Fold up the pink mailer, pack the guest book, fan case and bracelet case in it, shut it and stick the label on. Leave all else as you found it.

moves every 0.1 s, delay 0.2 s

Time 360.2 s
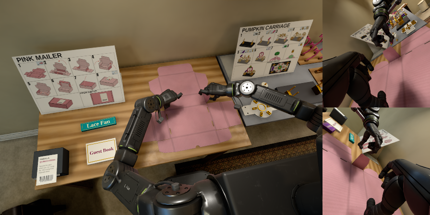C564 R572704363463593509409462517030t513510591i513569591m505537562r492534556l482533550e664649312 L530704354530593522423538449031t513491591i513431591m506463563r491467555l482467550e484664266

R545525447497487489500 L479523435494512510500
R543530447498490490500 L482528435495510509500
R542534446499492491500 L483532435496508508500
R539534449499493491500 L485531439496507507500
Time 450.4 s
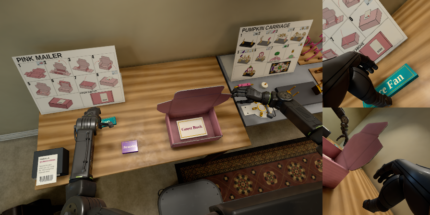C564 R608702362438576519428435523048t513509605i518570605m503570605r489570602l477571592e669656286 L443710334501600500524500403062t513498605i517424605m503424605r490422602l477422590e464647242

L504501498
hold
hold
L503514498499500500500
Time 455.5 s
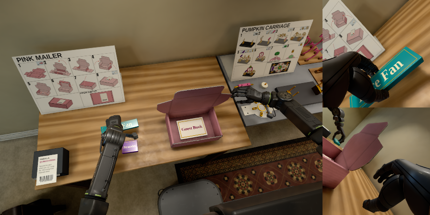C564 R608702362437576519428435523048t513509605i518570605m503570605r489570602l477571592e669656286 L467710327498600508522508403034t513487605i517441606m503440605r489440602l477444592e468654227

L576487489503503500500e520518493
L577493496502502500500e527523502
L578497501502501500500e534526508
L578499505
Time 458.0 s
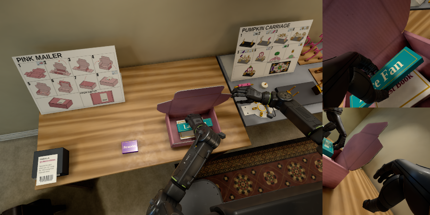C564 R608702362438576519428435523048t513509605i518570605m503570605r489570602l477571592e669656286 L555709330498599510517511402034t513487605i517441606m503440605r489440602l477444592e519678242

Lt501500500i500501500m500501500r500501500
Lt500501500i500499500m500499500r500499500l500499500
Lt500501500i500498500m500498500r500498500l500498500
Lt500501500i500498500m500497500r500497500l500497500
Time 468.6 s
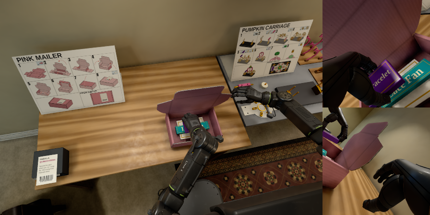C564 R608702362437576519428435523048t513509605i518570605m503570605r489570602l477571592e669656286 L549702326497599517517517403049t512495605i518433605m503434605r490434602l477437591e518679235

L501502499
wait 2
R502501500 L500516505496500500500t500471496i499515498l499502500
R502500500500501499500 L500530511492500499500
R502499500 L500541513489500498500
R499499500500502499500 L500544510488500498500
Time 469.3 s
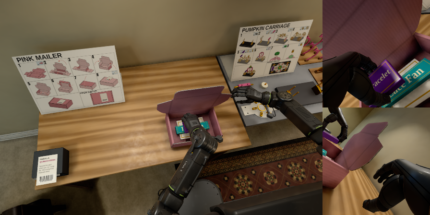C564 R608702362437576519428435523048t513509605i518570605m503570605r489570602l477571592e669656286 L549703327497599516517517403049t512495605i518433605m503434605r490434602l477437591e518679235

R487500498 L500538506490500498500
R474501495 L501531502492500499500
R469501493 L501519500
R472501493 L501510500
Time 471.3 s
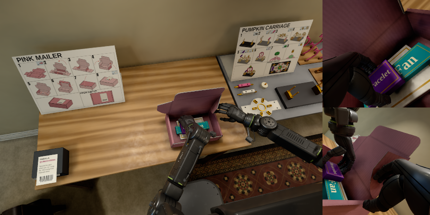C564 R582701339446577533435436541047t513509605i518569606m503569605r489570602l477571592e675661268 L548719330500600501517501401049t513495604i518434605m503434605r489435602l477437591e519678242

R473503515501518500500
R480503520500514500500i499499500m501502501
R488503517500509500500
R494503511r501503500
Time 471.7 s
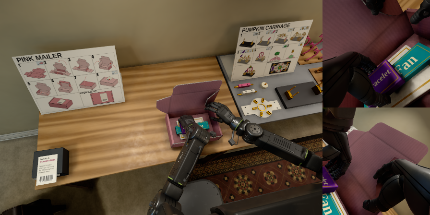C564 R572701342455577546446436555048t513509605i518570605m503569605r489569602l477571592e668665270 L548719330500600501517501401049t513495604i518434605m503434605r489435602l477437591e519678242

R498502505m499499500
Rr501504500
Rr500505500l500501499
Rm500500499
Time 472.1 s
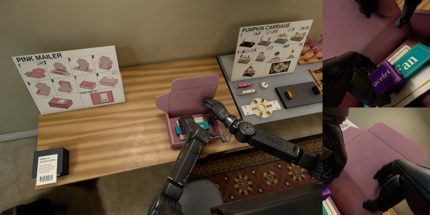C564 R568701346459577549451436559048t513509605i517569605m504570606r490567602l477571592e663666273 L548719330500600501517501401049t513495604i518434605m503434605r489435602l477437591e519678242

Rr499506501
hold
Rr499507501
hold
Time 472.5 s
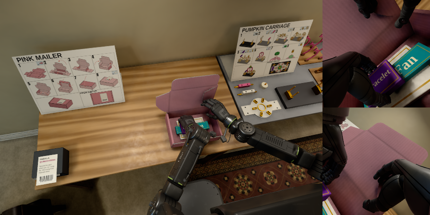C564 R568701346459577549451436559048t513509605i517569605m503569605r490567601l477572591e663666273 L548719330500600501517501401049t513495604i518434605m503434605r489435602l477437591e519678242

R506503490t500505500i500495500m500495501r500497501l500493501 L501506499t500485499i500507499m500503500r500502500l500501500
R515503470r500495500 L501504499t499500500i500501500m500501500r500501500l500500501
R521503456503497500500t500505500i500495500m500495500l500494500 L501503499t500501500i500499500m500499500r500499500l500499500
R523502456509493500500t500504500i500495500m500494500r500495500l500496500e509506450 Lt500501500i500498500m500498500r500498500l500498500
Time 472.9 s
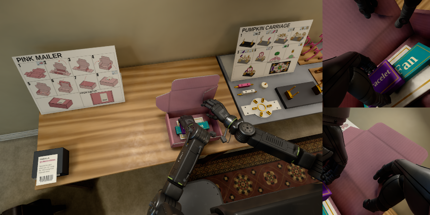C564 R569701345459577549451436559043t513511605i517567606m503567605r490567602l476568592e663666273 L548719330500600501517501401050t513496604i518434605m503434605r489435602l477437591e519678242

R518502464514487500500t500504500i500495500m500495500r500495500l500496500e484519430 Li500498500m500497500r500497500l500498499
R516504473515483498500t500504500i500494500m500495500r500495500l500495500e453529415 Lt500501500i500497500m500497500r500497500l500497500
R518507479515481496500t500504500i500494500m500494500r500495500l500495500 Lt500507500i500489500m500489500r500488500l500489500
R520508482513480494500t500505500i500494500m500495500r500495500l500495500 Lt500507500i500488500m500488500r500487500l500486499
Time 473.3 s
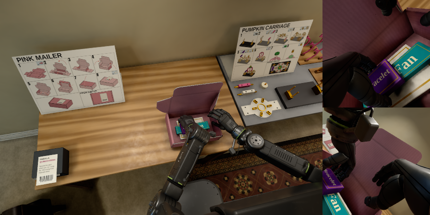C564 R574701334456573552448432551033t513516605i517561606m503561605r490561602l476563592e668667258 L548719330500600500517500401054t513499604i518432605m503432605r489433602l477435591e519678242

R518508485512479493500t500505500i500494500m500495500r500495500l501495500 L502491498503500500500t500503500r500490500
R514505488510479491500t500505500i500494500m500494500r500495500l501494500 L503472495508499501500t500499500m501496500l500494498
R508504491507479488500t500505500i500494500m500494500r500495500l500494500 L502459491513500502500t500498500
R503503494505480486500t500505500i500494500m500494500r500495500l500495500 L498457488516500502500r500499500
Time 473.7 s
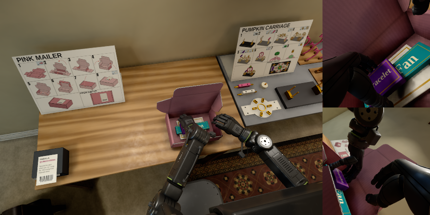C564 R578700327447567552435428524019t513522605i517553606m503554606r490554602l477555592e656673239 L548718330500600502517502401072t513505604i518419605m503420605r489420602l477421590e519678241

R499504497503481483500t500505500i500494500m500494500r500495500l500495500 L490467487516504501500t500494500i500507500m500506500r500506500l500506502
R496505500502483481500t500505500i500493500m500494500r500495500l500494500 L480479488514511499500t500489500i500511500m500511500r500511500l500508503
R494505503501485479500t500505500m500495500r500495500l500494500 L470488489512517498500t500495501i500503501m500501500r500506500l500505502e430485472
R491505505501487478500t500506500r500495500 L463494489511520497500t500486500i500507500m500503500r500505500l500505501e418476473
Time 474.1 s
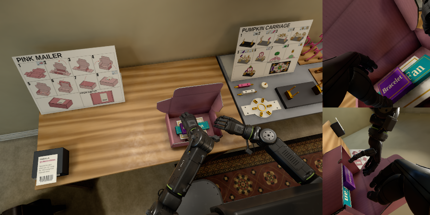C564 R579701326447572545421439504006t513528605i517546606m503546606r490547602l477549592e664671246 L547705327498598518515518403064t513500604i518423605m503423605r489422602l477422590e517679235

R489504506501489477500t500506500 L459497489510521496500t500496500i500504500m500504500
R489505506501490477500 L457498489510522495500i500503500m500505500
R489505506501491477500t500508497i500495498m500498498 L457499489510522495500t500496500i500503500
R490506506501492476500t501513495i500492497m500496498 L457499489510522495500t500501500i500500499m500501500
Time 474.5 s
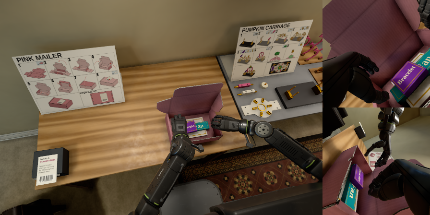C564 R575702327459582540409459491000t513533605i517543606m503542606r490542602l477544592e670666260 L535702324506595529495529405047t513489605i518431605m504429605r489429602l477428592e498674227

R489510506502495476500t501508497i500495498m500498499 L457499490510522496500i500499500
R488514507503498475500t501503499i499497499m501500500 L457499491510522496500i500498500
R487523507503500479500i499497499 L457499494510522496500
R488534507502500486500 L458500498510521495500
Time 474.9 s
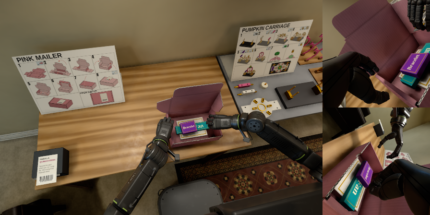C564 R572704328479590539403484483000t512536604i518542605m503541605r490542602l477543592e665667270 L522702321519591537474540412047t513490605i518430605m504430605r489430602l477428592e475661223

R490541506m500499500 L458500504510521495500
R493542506 L459500509510520495500
R495533504 L460500515510521496500
R498521502 L462501519510522496500
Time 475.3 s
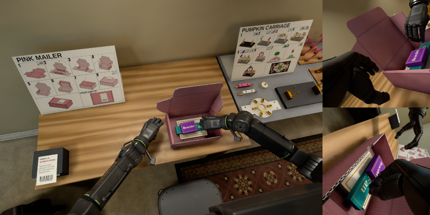C564 R568713331493591541401500483000t513535604i518543606m504541605r490542602l477543592e656670274 L511701320530586541459550424048t513491605i518430605m504430605r489430602l477428592e459642228

Rt500505498 L467502524509522497500
Rt501506498i501502501 L473503530508520497500
Ri501503501 L482502539505515498500
Rt502506498 L492500549503509499500
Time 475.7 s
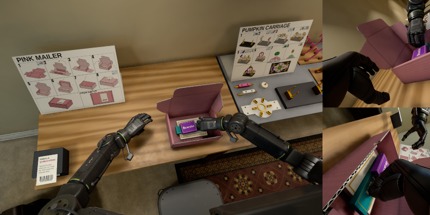C564 R566718331492590542402500482000t511532605i517537604m504541605r490542602l477543592e653670274 L497701326545579542444561444048t513491605i518430605m504430605r489430602l477428592e456634240

L508499547
R505512500 L526499535
L536500520500500500500
Rt501506498i501505502 L535500509
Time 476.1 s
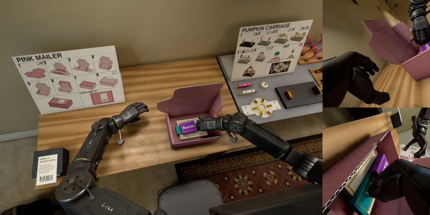C564 R566718332492590542402499482000t511531605i517537603m504541605r490542602l477543592e653671274 L494701340551576540440564453048t513491605i518430605m504430605r489430602l477428592e462638254

L528500501
Rt501505498 L519500493
L514500482
L512501471
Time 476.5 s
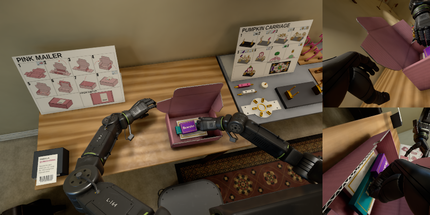C564 R566718332492590542402499482000t510531604i517537603m504541605r490542602l477543592e653671274 L504701343551576540440564453048t513491605i518430605m504430605r489430602l477428592e465640259

L514501465
L518500466
Ri502506502 L522500471500499500500
L526500478500497500500i501499500
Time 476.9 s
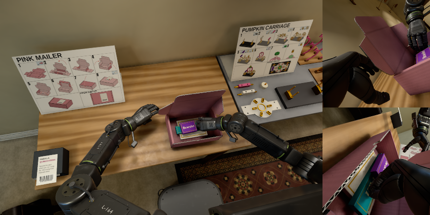C564 R566718332492590542402500482000t510531604i517536603m504541605r490542602l477543592e653671274 L507701335551576540440565453048t513491605i517431605m504430605r489430602l477428592e462640252

L530500486500494500500
L535500492500491500500
L539500498500487500500
Rt501504499 L541501503500482500500i502497500
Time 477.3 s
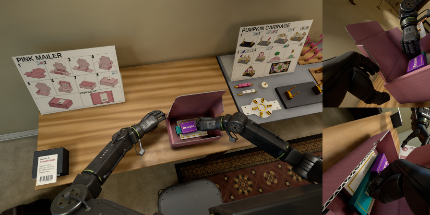C564 R566718332492590542402500482000t510531604i518537603m504541605r490542602l477543592e653671274 L515701329549576542442565450047t513491605i517432605m504430605r489430602l477428592e460640246

L540501509500479500500
L538502513500477500500i501496500
L535502516500476501500
L532503518500477501500i500499500
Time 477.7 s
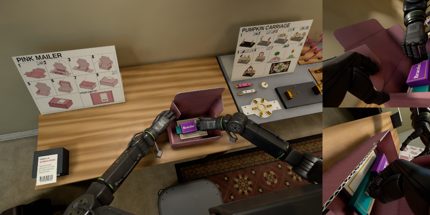C564 R566718332492590542402500482000t510531604i518537603m504541605r490542602l477543592e653671274 L526701330541576550453565440047t513491605i518431605m503431605r489430602l477428592e465649240

L525504520499479501500i499501500
L517504524499482500500m500498500
L511504523499487500500m500498500
L506503517500492500500i500501500m500499500
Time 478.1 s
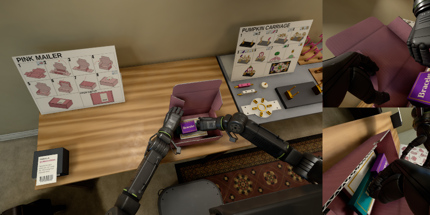C564 R566718332492590542402499482000t510531604i518537603m504541605r490542602l477543592e653671274 L535701336528576558467565431048t513491605i518429605m503431605r489432602l477428592e484667232

Lr500497500
Lm500501500r500496501
Lr500495501
hold
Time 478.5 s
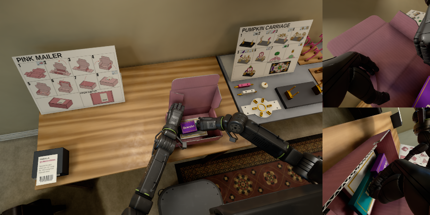C564 R566718332492590542402500482000t510531604i518537603m504541605r490542602l477543592e653671274 L536701341523576561474565428048t513491605i518430605m503430605r490433602l477428592e495673231

Ri502506502 Lr500494501
Lr500493501
hold
Lr500493500
Ri501506503 L502502499t500498500i500503500m500503500r500500501l500502500
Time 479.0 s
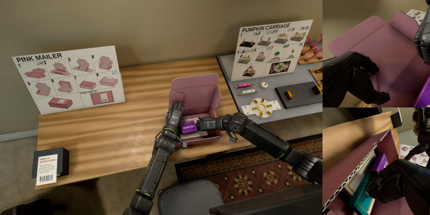C564 R566718332492590542402500482000t510532604i518537602m504541605r490542602l477543592e653671274 L536701341522576561474565428048t513491605i518430605m503430605r490432602l477428592e496673231

L500502480t500496500i500505500m500505500r500502500l500504500
L498502459t500495500l500504500
L493502444500498499500t500494499i500503500m500501500r499502500
L489499441501496498500t501485497i500507499m500503499
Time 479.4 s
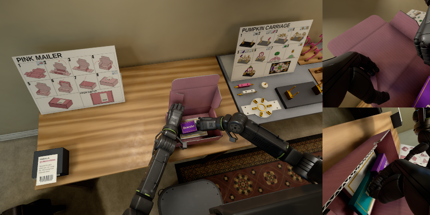C564 R566718332492590542402499482000t510532604i518537602m504541605r490542602l477543592e653671274 L536701340522576561474565428044t513489605i518433605m503433605r490433602l477431592e496673230

L489495451501494497500t500501500i500501500m500501500
L491489463501493497500t500504500i500498500m500500501
L497482479501493496500t499507501m500499500
L503473492501493496500m500499500
